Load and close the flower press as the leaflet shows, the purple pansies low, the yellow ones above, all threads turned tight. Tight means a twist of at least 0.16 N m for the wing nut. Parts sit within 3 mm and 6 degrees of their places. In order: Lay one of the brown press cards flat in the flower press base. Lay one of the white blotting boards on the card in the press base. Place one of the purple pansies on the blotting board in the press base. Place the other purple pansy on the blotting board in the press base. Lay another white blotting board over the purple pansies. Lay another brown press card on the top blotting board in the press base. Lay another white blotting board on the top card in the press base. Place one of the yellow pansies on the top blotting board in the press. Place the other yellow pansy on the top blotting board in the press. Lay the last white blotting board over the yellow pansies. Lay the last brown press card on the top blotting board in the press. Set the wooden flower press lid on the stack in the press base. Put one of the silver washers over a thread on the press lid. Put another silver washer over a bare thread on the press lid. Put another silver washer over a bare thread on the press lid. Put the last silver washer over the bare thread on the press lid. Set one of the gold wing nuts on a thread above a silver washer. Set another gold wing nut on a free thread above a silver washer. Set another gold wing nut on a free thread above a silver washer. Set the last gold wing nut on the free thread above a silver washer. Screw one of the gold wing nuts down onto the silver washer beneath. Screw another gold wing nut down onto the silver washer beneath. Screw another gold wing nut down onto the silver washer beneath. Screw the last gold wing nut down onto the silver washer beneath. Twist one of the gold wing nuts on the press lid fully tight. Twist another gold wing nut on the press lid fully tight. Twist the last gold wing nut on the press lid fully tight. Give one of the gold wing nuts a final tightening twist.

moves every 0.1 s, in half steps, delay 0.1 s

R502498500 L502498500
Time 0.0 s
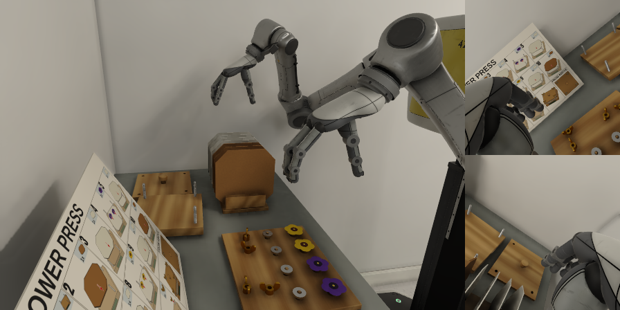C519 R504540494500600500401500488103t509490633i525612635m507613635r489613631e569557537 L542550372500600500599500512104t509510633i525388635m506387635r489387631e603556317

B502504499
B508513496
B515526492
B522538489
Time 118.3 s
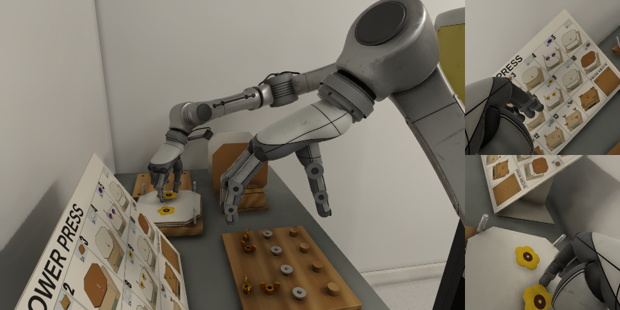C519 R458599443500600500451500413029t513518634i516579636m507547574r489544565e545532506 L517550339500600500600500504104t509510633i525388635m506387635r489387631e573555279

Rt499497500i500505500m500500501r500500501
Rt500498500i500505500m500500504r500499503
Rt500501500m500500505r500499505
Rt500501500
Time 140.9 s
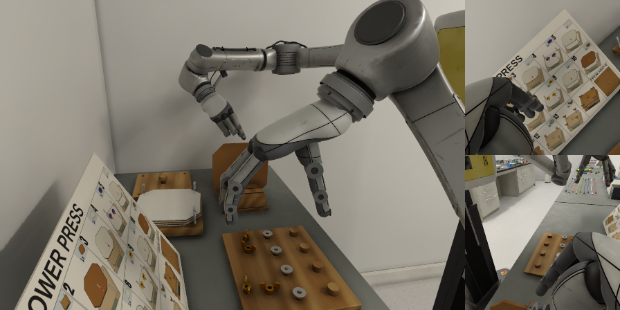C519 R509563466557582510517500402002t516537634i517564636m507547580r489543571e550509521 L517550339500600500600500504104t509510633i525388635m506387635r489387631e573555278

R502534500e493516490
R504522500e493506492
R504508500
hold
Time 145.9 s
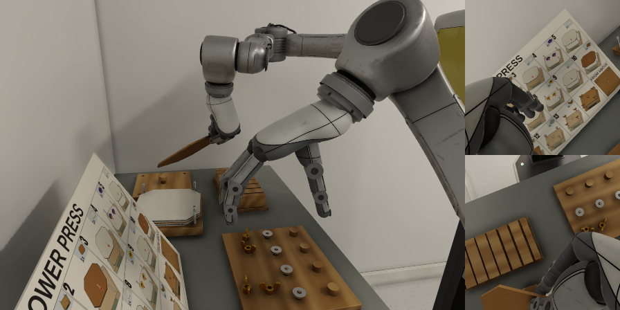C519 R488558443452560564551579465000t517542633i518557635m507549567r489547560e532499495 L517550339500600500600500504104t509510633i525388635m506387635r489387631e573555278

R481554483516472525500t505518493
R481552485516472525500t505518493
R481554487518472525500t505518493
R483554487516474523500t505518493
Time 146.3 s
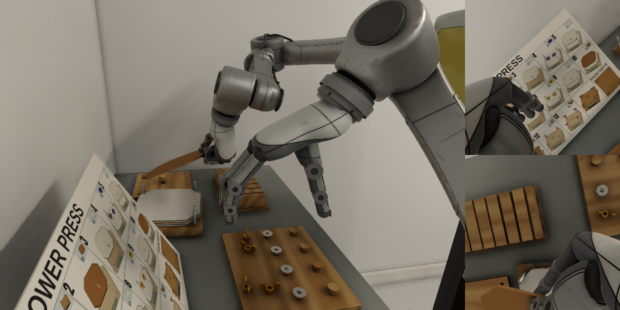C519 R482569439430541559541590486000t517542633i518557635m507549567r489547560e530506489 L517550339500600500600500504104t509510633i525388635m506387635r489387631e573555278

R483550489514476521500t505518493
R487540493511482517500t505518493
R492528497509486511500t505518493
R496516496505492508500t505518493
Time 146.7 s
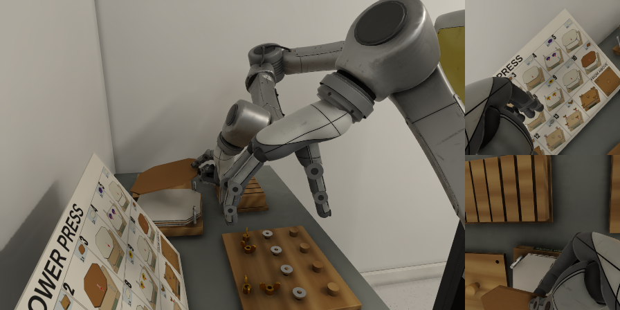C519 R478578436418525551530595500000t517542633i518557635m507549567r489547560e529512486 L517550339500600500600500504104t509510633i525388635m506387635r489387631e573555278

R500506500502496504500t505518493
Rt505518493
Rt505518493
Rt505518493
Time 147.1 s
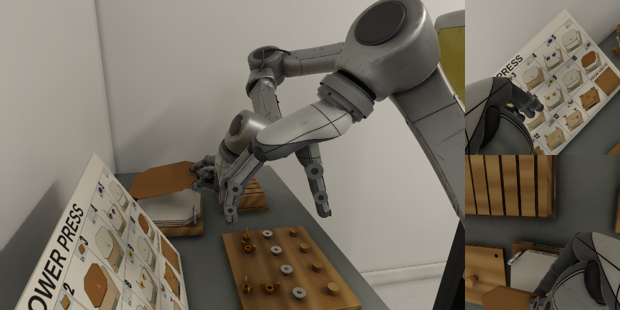C519 R478579436416523549528596503000t517542633i518557635m507549567r489547560e529513486 L517550339500600500600500504104t509510633i525388635m506387635r489387631e573555278

Rt505518493
Rt505518493
R502498504t505518493
Rt505518493
R502500504t505518493
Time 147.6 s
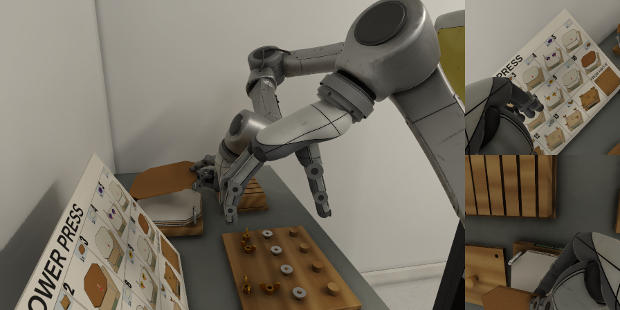C519 R478579436416523549528596503000t517542633i518557635m507549567r489547560e529513486 L517550339500600500600500504104t509510633i525388635m506387635r489387631e573555278

Rt505518493
Rt505518493
Rt505518493
R502504502496498496500t505518493
R504514502494498494500t505518493
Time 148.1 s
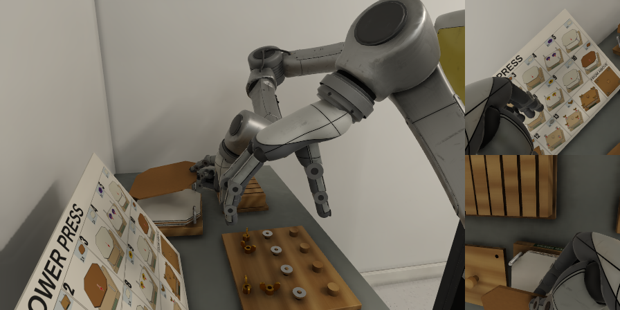C519 R478579436416523548528596503000t517542633i518557635m507549567r489547560e530513487 L517550339500600500600500504104t509510633i525388635m506387635r489387631e573555278

R504538504494498496500t505518493
R504556502494498502500t505518493
R504558502495498510500t505518493e506536496
R506550502497498514500t505518493e506536494
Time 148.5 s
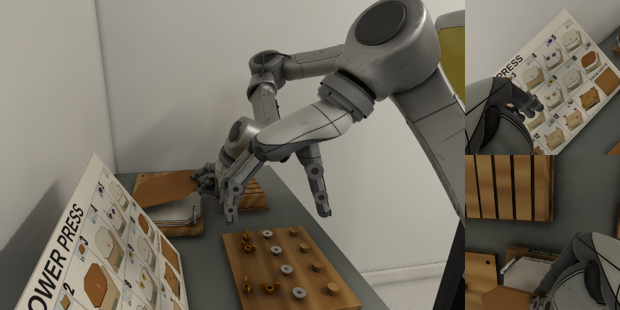C519 R478589436415526546529596499000t517542633i518557635m507549567r489547560e531519487 L517550339500600500600500504104t509510633i525388635m506387635r489387631e573555278

R506536502499498514500t505518493
R506524500499498510500t505518493
R504510500498500506500t505518493 L502498502
Rt505518493
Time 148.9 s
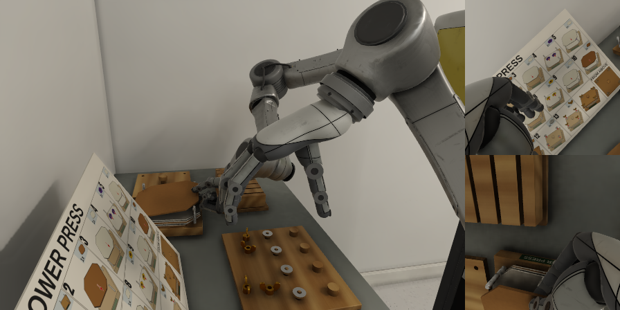C519 R478595436413519545520598498000t517542633i518557635m507549567r489547560e532524486 L517550339500600500600500504104t509510633i525388635m506387635r489387631e573555278

Rt505518493
Rt505518493
Rt504514495i502486494
R502496502t502505499i501495499
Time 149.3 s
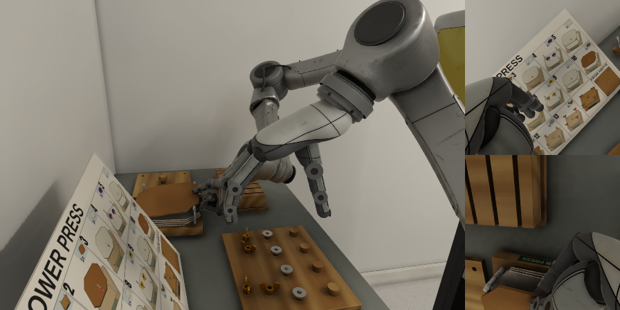C519 R479596436413519546520598498000t517542633i518557635m507549567r489547560e532524486 L517550339500600500600500504104t509510633i525388635m506387635r489387631e573555278

R500494504t500499500i500501500
R500492504
R502492502i500501499
R508496501t500500499
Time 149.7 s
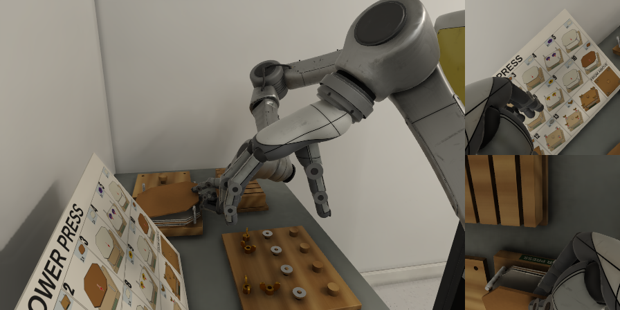C519 R478595437413519545520598498000t517540634i518558636m507549567r489547560e532523487 L517550339500600500600500504104t509510633i525388635m506387635r489387631e573555278

R514498501t500498500i500503500
R524500504t499496500i499504500
R536498505
R540498505t500499500m500500501
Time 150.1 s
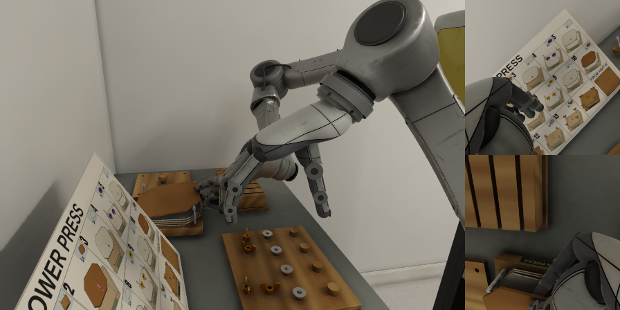C519 R482595437413519546520598498001t516537634i517562635m507549567r489547560e533524488 L517550339500600500600500504104t509510633i525388635m506387635r489387631e573555278

R540494505t500501500i500501500m500500502r500499502
R534480506i500502500m500499505r500498505
R526464504t500500501m500500505r500499506
R516456503m500499507r500499506
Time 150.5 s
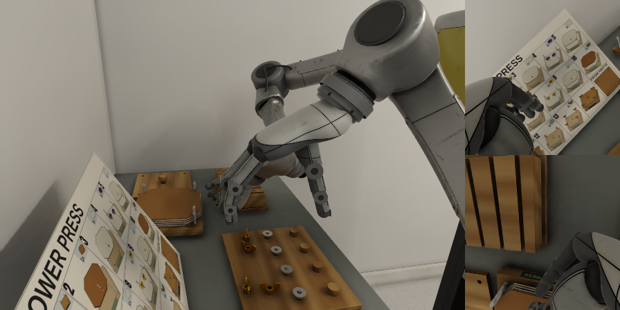C519 R490592438413519545520598498002t516538634i517564635m507548571r489545564e533523491 L517550339500600500600500504104t509510633i525388635m506387635r489387631e573555278

R510456501t500499500m500501504r500499505
R504458502m500500502r500499504
R502464502m500500502
R502474500
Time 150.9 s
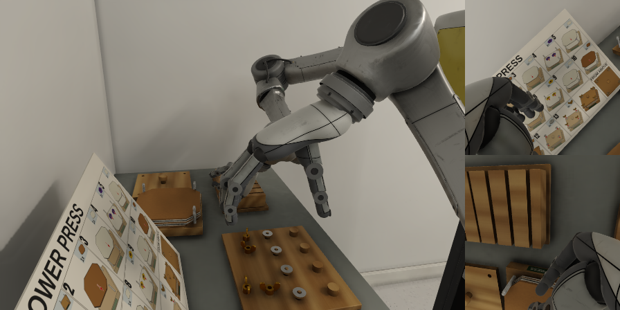C519 R491583438413519545520598498003t516537634i517565635m507548576r489544571e533518493 L517550339500600500600500504104t509510633i525388635m506387635r489387631e573555278

R502482500m500500502
Rm500500502
hold
hold
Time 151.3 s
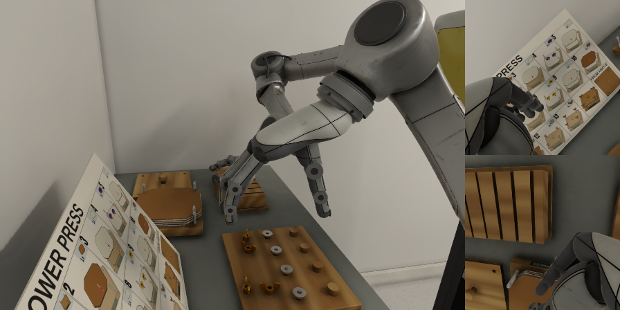C519 R491580438413519545520598498003t516537634i517565635m507548579r489544571e533517493 L517550339500600500600500504104t509510633i525388635m506387635r489387631e573555278

Rt500499501i500503501m499499502
Rt498489503i500513503m499499512
Rt495473503i502529503m498514537
Rt494465500i505536500m498539549
Rt495466496i507531497m500561538
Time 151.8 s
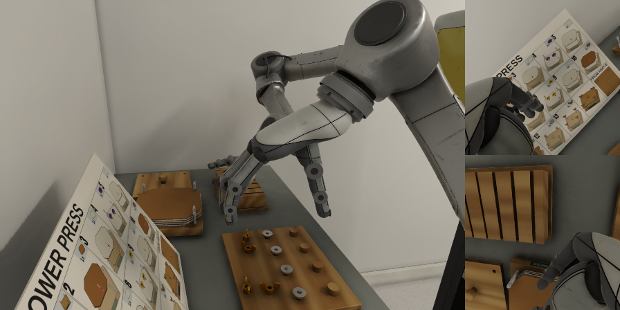C519 R491581438413519546520598498037t513517638i518588639m505553609r489544571e533517493 L517550339500600500600500504104t509510633i525388635m506387635r489387631e573555278

Ri506518497m502542516
Rm502525501
Rm501511499
hold
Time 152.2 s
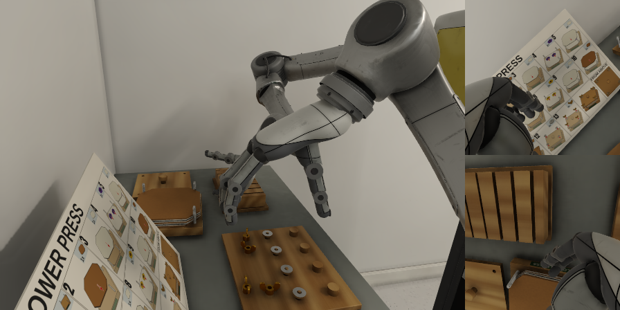C519 R491581438413519546520598498103t509490633i525611635m507608635r489544571e533517493 L517550339500600500600500504104t509510633i525388635m506387635r489387631e573555278

hold
R496496504496504500500t501505501i500494501m500494501
R491494511492508501500t501509501i500490501m500490501
R485492517486514499500t502511500i500489500m500488500
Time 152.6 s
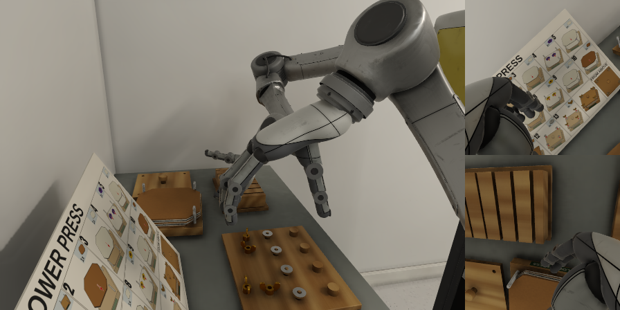C519 R491580439414519547520598496099t509493634i525608635m507609636r489544571e533517494 L517550339500600500600500504104t509510633i525388635m506387635r489387631e573555278

R479490522480520497500t502510500i500490500m500489500
R474488524476524498500t502509500i500490500m500490500
R470488526474528500500t502509500i500490500m500490500
R470488528474528500500t502510500i500490500m500489500
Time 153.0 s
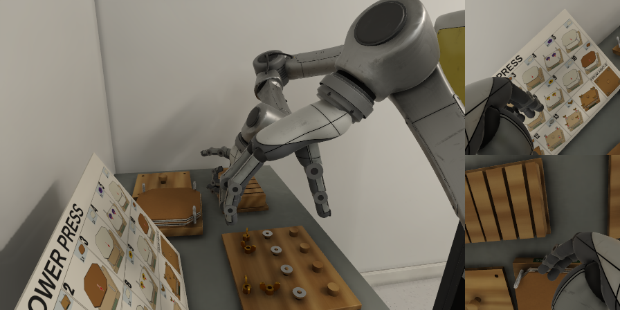C519 R486579443422528556519596478071t511506634i525593636m507594636r489544571e535515499 L517550339500600500600500504104t509510633i525388635m506387635r489387631e573555278

R470488528474526498500t502511500i500490500m500489500
R470490530472526498500t502511500i500490500m500493500
R470490530472528498500t501508500i500495500m500495500
R470492530474528498500t500502500i500497500m500496500
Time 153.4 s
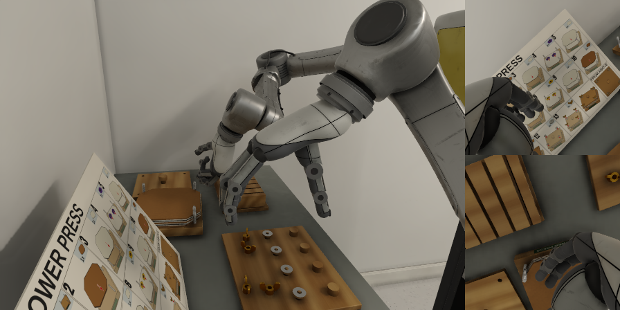C519 R480578450435541564513589456045t514520634i525580636m506582636r489544571e539514505 L517550339500600500600500504104t509510633i525388635m506387635r489387631e573555278

R470494528474526498500t500498500m500499500
R472498530474526500500t500504499i500496499m500497499e511496519
R470498530474528500500t500501500i500499500m500499500
R470498530472528498500t500501500i500499500m500499500
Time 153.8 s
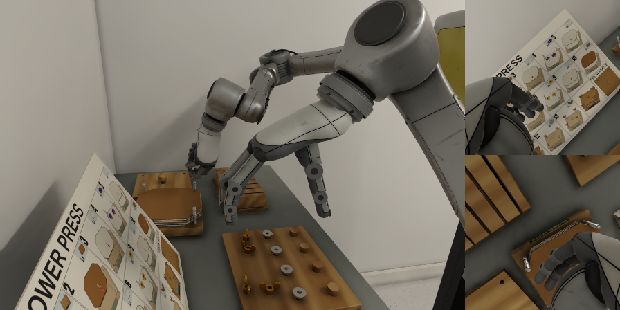C519 R473578456449554567504579438039t514523634i525577635m506579635r489544571e541513510 L517550339500600500600500504104t509510633i525388635m506387635r489387631e573555278

R470500532472526498500t500505500i500498500m500497500r500500499
R470502532474526498500t500501500i500501500m501500500r500500501
R472502530474528500500m500501500r500500501
R472502530474528500500m500502500
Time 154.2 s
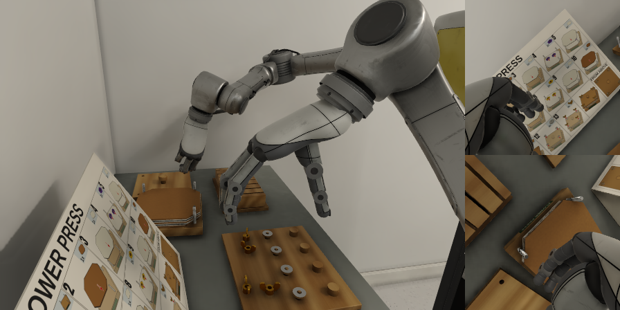C519 R467579463464569563491565424036t514525634i525577635m507577635r489544571e544514513 L517550339500600500600500504104t509510633i525388635m506387635r489387631e572555278

R472504532474526500500
R470504532474526498500
R470504530472526498500
R472506530472528500500
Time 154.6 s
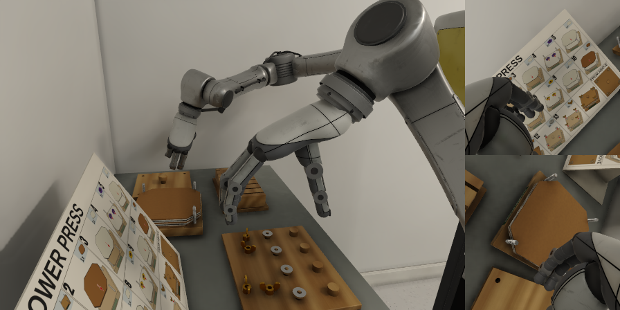C519 R461580469477581555475549417039t514523634i525578635m507579635r489544572e546516515 L517550339500600500600500504104t509510633i525388635m506387635r489387631e573555278

R474508532474528500500
R472510532474526498500
R472512532474526498500
R474514530474528500500
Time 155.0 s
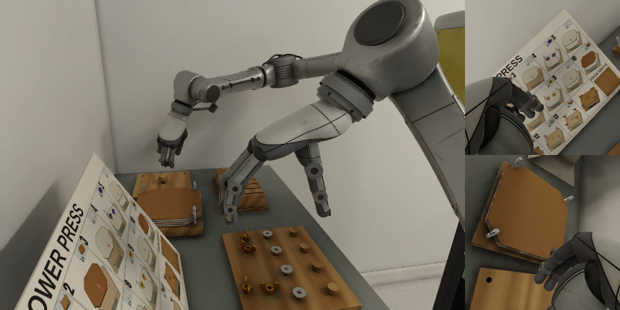C519 R455583475488590541459533415039t514523634i525578635m507579635r489544572e547519516 L517550339500600500600500504104t509510633i525388635m506387635r489387631e573555278

R476514528474528500500
R476518530474528500500
R476518530474526500500
R478520530474526500500
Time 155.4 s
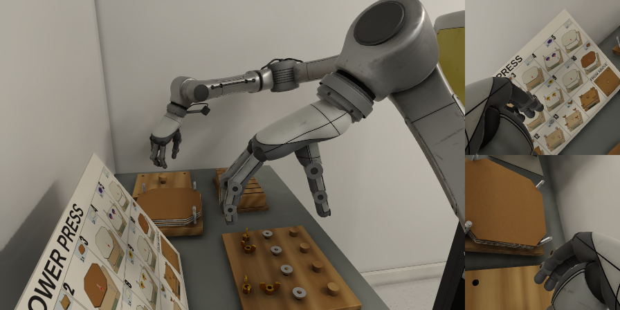C519 R450587481495597524442517420039t514523634i525578635m507579635r489544572e548523515 L517550339500600500600500504104t509510633i525388635m506387635r489387631e573555278

R478520528474526498500
R480518526476526498500
R483516521480522499500
R489512515486516501500
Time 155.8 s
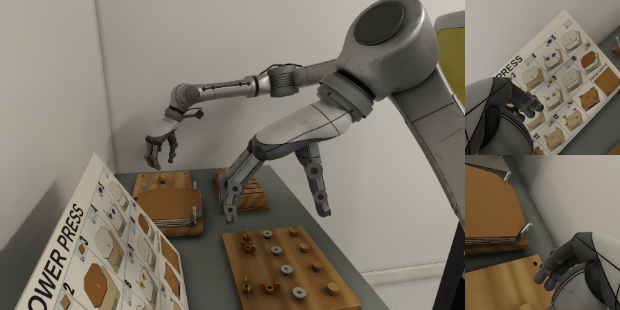C519 R445592486500600506428504431039t514523634i525578635m507579635r489544572e547527513 L517550339500600500600500504104t509510633i525388635m506387635r489387631e572555278

R493506511490510501500
R498500506496506500500
R502498500
hold
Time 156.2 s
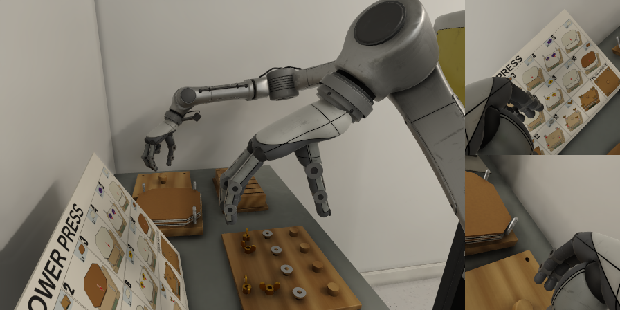C519 R443594488501600500424501436039t514523634i525578635m507579635r489544572e547528512 L517550339500600500600500504104t509510633i525388635m506387635r489387631e572555278

hold
hold
hold
R504496496
hold
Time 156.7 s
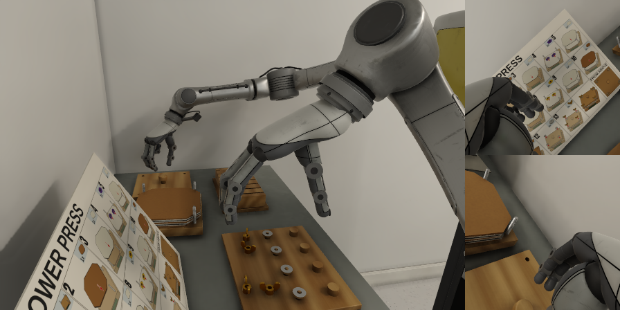C519 R443593487500600500424501436039t514523634i525578635m507579635r489544572e547528512 L517550339500600500600500504104t509510633i525388635m506387635r489387631e572555278

hold
hold
R502510500
R502524502498500502500
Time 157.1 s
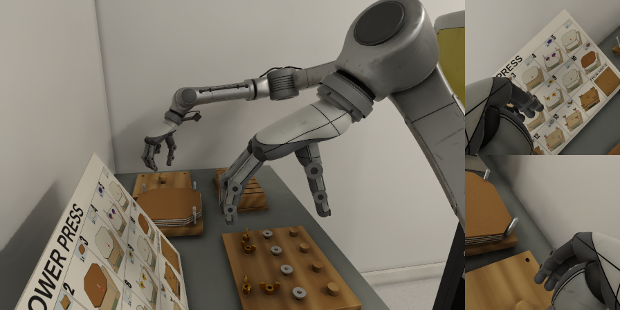C519 R443594487500600500424501436039t514523634i525578635m507579635r489544572e547529512 L517550339500600500600500504104t509510633i525388635m506387635r489387631e572555278

R504536502
R504540500
R504536500e488512477
R502526498
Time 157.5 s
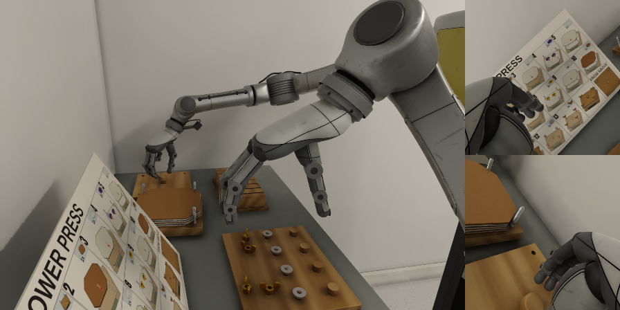C519 R443603488500600499424500436039t514523634i525578635m507579635r489544572e547532509 L517550339500600500600500504104t509510633i525388635m506387635r489387631e573555278

R502512500
hold
hold
hold
Rt500503500i500497500m500496500
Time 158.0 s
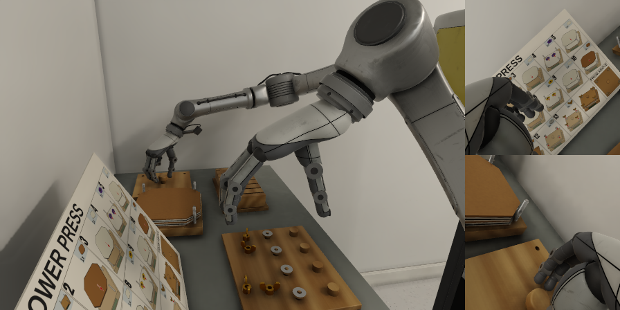C519 R443605488500600500424499436039t514523634i525578635m507579635r489544572e546533508 L517550339500600500600500504104t509510633i525388635m506387635r489387631e573555278

Rt501504500i500495500m500495500
Rm500495500
Rt501503500i500495500m500495500
Rt500503500i500495500m500495500
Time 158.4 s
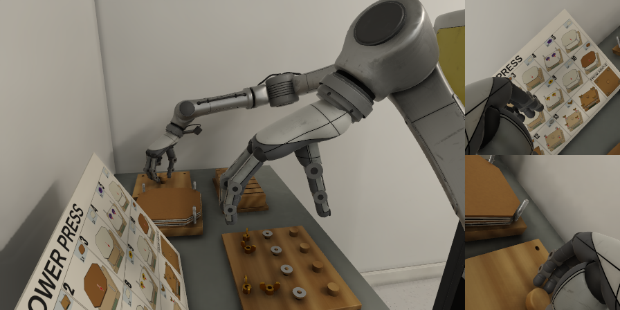C519 R443605488500600500424500436029t515527634i525573635m507573635r489544572e546533508 L517550339500600500600500504104t509510633i525388635m506387635r489387631e573555278

Rt500498500i500495500m500495500
Ri500495500m500495500
Ri500495500m500495500
Ri500495500m500500499
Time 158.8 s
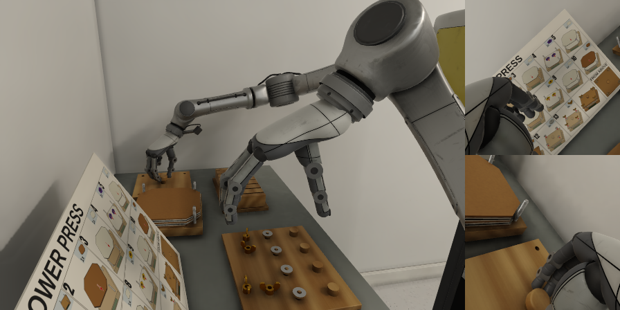C519 R443605488500600500424499436025t514525634i525567636m507567636r489544572e546533508 L517550339500600500600500504104t509510633i525388635m506387635r489387631e573555278

Ri500495500m500501500
Rt500505499i500498499m500497499r500500499
Rt501513498i499495498m500493498r500500497
Rt501511498i499496498
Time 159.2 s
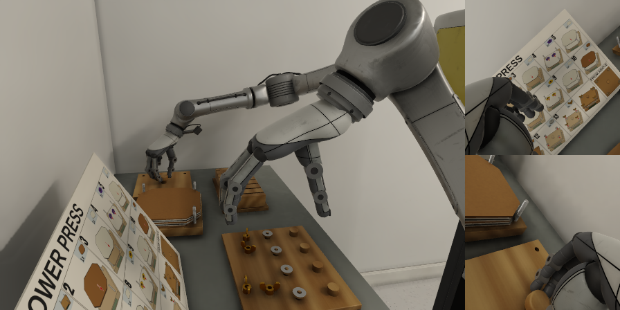C519 R443605488500600500424499436022t515526634i526565635m507565635r489544570e546533508 L517550339500600500600500504104t509510633i525388635m506387635r489387631e573555278

Rt501512498i499494498m500494498r500500497
R504488498t501514497i499493497m499493497r500500497
R504472498t501515496r500500497
R502446500t501516496i499493498m500492497r500500497
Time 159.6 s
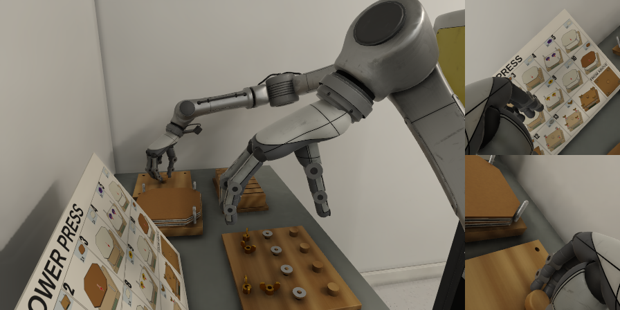C519 R443603488500600500423500436021t515527634i526564635m506565635r489544566e547532509 L516550339500600500600500504104t509510633i525388635m506387635r489387631e573555278

R502418498t501518495i498492497m500491496r500501497
R509400491500502500500t501520495i498490497m500489496r500501497
R523396482500504500500t501521494m499489495r500501497
R542410465500504500500t501521494
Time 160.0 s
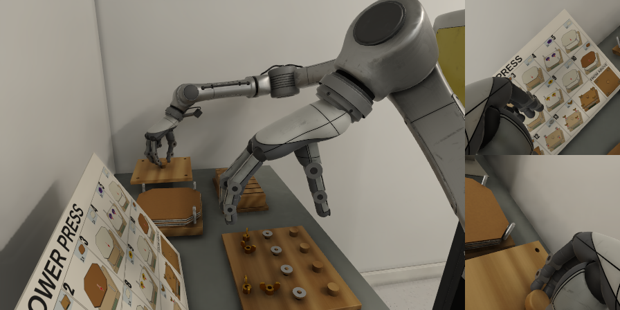C519 R445585486499600500422500437020t515528634i526564635m507565635r489545562e550524517 L517550339500600500600500504104t509510633i525388635m506387635r489387631e573555278

R566438445500504500500t501521494r500501498e536470550
R581466432500504500500t501521494e539484545
R589482428500504498500t501521494r500501499e539494537
R589492426t501521494e530502526
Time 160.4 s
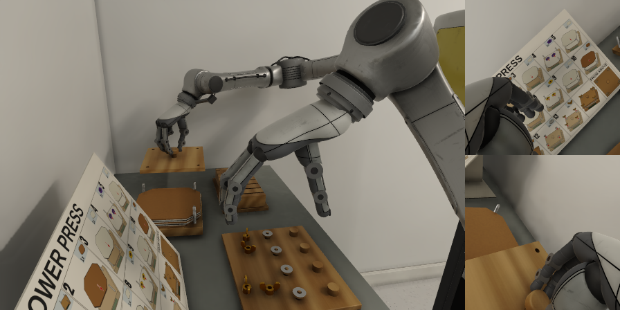C519 R460576473499600501420500439020t515528634i526564635m506565635r489546560e559520528 L517550339500600500600500504104t509510633i525388635m506387635r489387631e573555278

R589496424498502498500t501521494
R585498428498504498500t501521494
R578500434t501521494
R561502450500502500500t501521494
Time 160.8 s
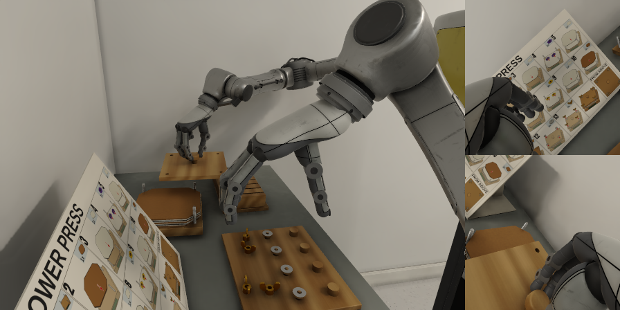C519 R477576459500600500419500441020t515528634i526564635m506565635r489546560e565522532 L517550339500600500600500504104t509510633i525388635m506387635r489387631e573555278

R540504465t501521494
R523504480t501521494
Rt501521494
Rt500521494
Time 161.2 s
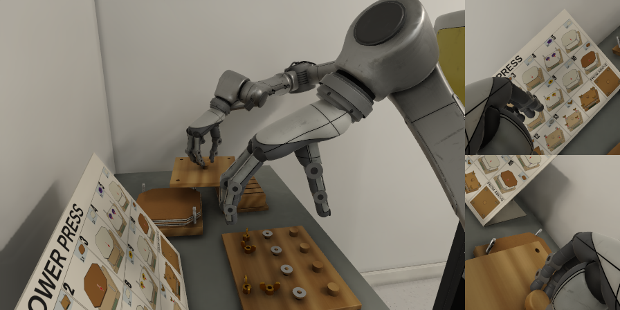C519 R483577454499600501419500442020t515528634i526564635m506565635r489546560e566524532 L516550339500600500600500504104t509510633i525388635m506387635r489387631e573555278

Rt500521494m500489495
Rt500521494
Rt500521494
Rt500521494i498491497
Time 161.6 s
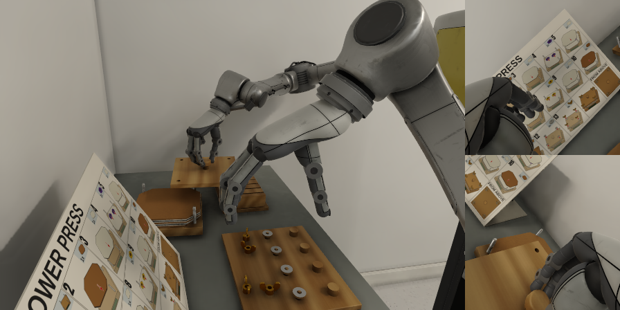C519 R483577454500600500419500442020t515528634i526564635m507565635r489546560e566524532 L517550339500600500600500504104t509510633i525388635m506387635r489387631e573555278

R502498500t500521494
Rt500521494
Rt500521494
Rt500521494
Rt500521494
R500496498t500521494
R491498489t500521494
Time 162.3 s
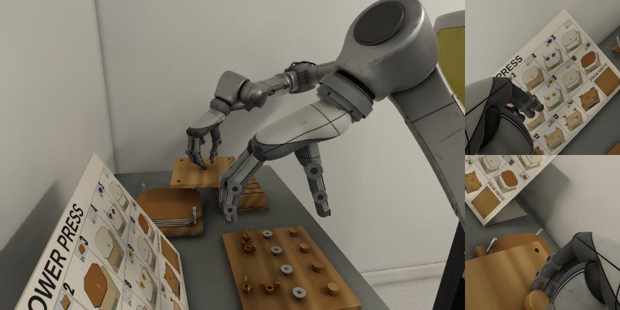C519 R483577454500600500419500442020t515528634i526564635m507565635r489546560e566524532 L517550339500600500600500504104t509510633i525388635m506387635r489387631e573555278

R476500480t500521494
R459502463498500500500t500521494
R442504452t500521494
R430506441498498500500t500521494
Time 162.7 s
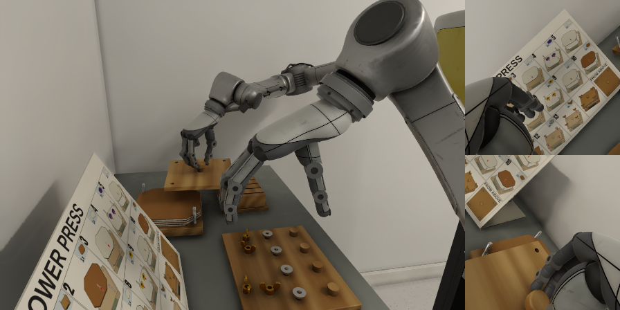C519 R476578449500600499419500442020t515528634i526564635m507565635r489546560e558528524 L517550339500600500600500504104t509510633i525388635m506387635r489387631e573555278

R426506439498498502500t500521494
R432508443496500502500t500521494
R445508454t500521494
R468510470t500521494i498492497
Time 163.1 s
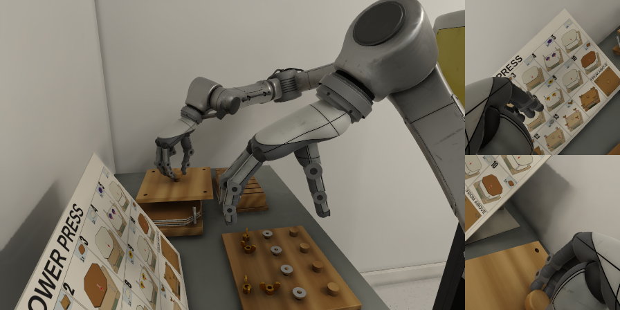C519 R461581437501600498419499441020t515528634i526564635m507565635r489546560e547531510 L516550339500600500600500504104t509510633i525388635m506387635r489387631e573555278

R487514487t500521494
R500510498t499521494
R502502502t499521494
Rt499521494
